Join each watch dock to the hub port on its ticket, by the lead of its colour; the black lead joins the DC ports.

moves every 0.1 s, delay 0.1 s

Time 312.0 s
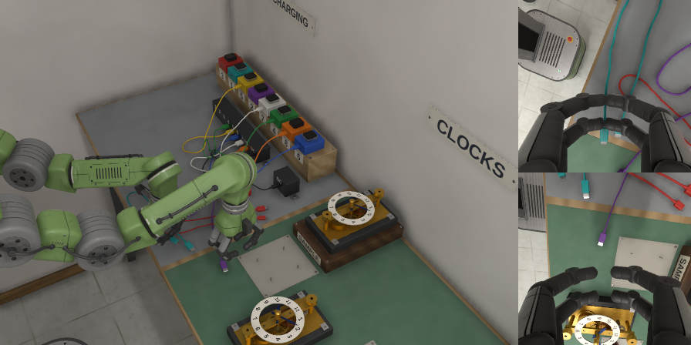C542 R479762475498600503579500561016t518484631i518515631m482516630r482484630e411716440 L432777504491599508563500578000t518507630i518495631m482493631r482508631e358718502

R452509542504500503500 L459483551496500496500t500494496i500509494m500509494r500490494
R453510541504500503500 L460486552497500496500i500510494m500510494
R454511541504500503500 L463487547497500497500i500511493m500511493r500489493
R456513539504500503500 L468489540498501498500t500493496r500488493
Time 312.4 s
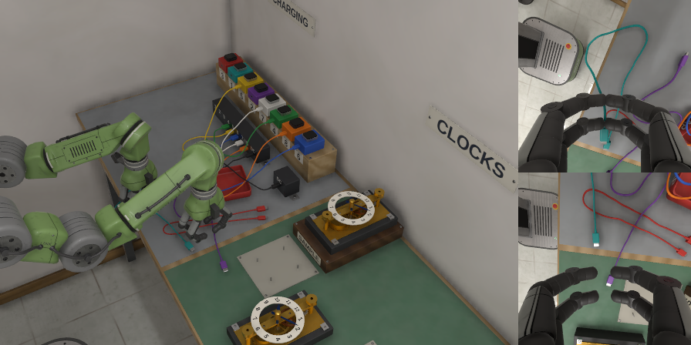C542 R459766494494599508579500561016t518484631i518515631m482516630r482484630e401721445 L416770525497600502563500578000t518507630i518495630m482493631r482508631e342721508

R464521530503500503500 L476492530499501499500t500492495i500512492m500512492r500487492
R474527521503500502500 L483495520499500499500i500513492m500513492
R486527511 L492497510t500491494i500514491m500514491r500486491
R495520503 L497499502i500514490r500485490
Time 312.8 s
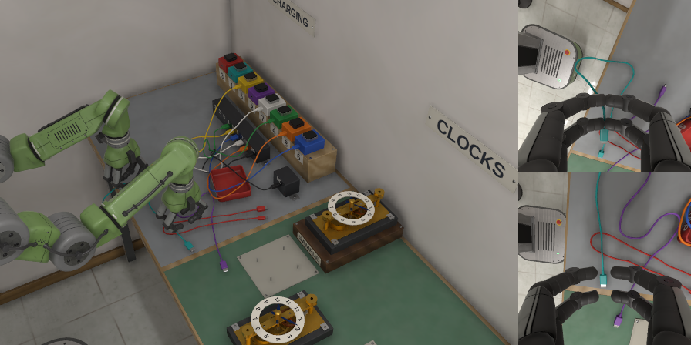C542 R445776506491599511579500561016t518484631i518516631m482516630r482484630e396724446 L407767537500600500563500577000t518506630i518495630m482493631r482507631e337721510

R500511500 Lt500490494i500515490m500515490r500484490
Lt500490493i500516489m500516489r500484489
Lt500490493i500516489m500517489r500483489
Lt500489492i500517488m500518488r500482488
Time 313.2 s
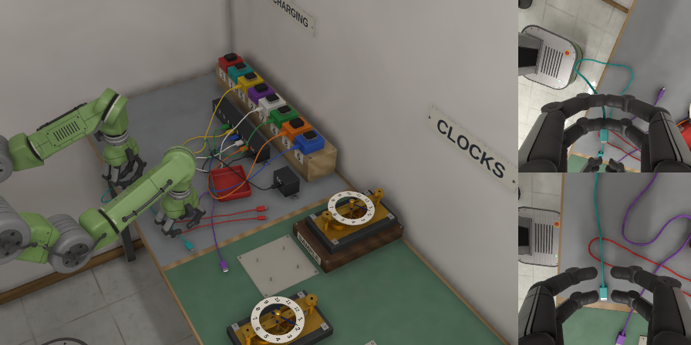C542 R445780507491599512579500561016t518484631i518516631m482516630r482484630e395725446 L407767537500600500563500577000t518506630i518496630m482493631r482507630e337721510

Li500518487m500518487r500481487
R499500499 Lt500488492m500519487
Lt500488491i500519486m500520486r500480486
Lt500487491i500520486m500520485r500479485
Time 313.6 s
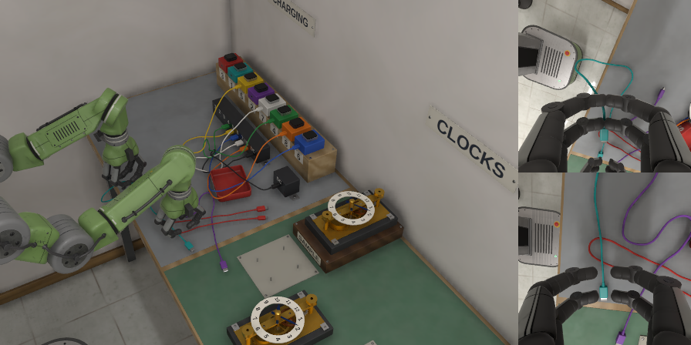C542 R445780507491599512579500561016t518484631i518516631m482516630r482484630e395725446 L407767537500600500563500577000t518506630i518496630m482493631r482507631e337721510

L500499499i500520485m500521485
Lt500486490i500521484m500522484r500478484
R500500498 Lm500522483r500477483
Lt500486489i500522482m500523482r500477482
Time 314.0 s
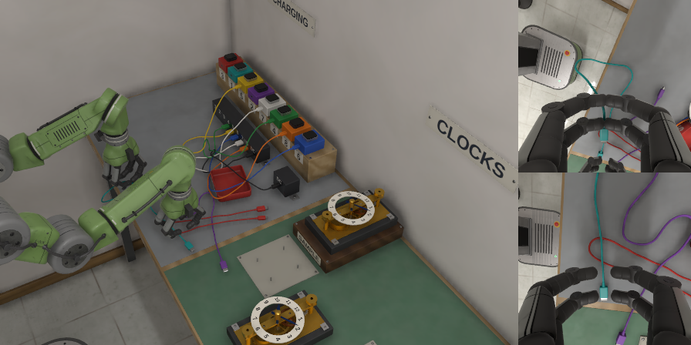C542 R445780507491599512579500561016t518484631i518516631m482516630r482484630e395725446 L407767537500600500563500577000t518506630i518496630m482493631r482507631e337721510

R499499499 Lt500485489i500523482m500524482r500476482
Lt501485488i500523481m500524481r500476481
Lt501484488i500524481m500525480r500475480
Li500524480
Lt499483487i500525479m500526479r500474479
Lm500527478r500473478
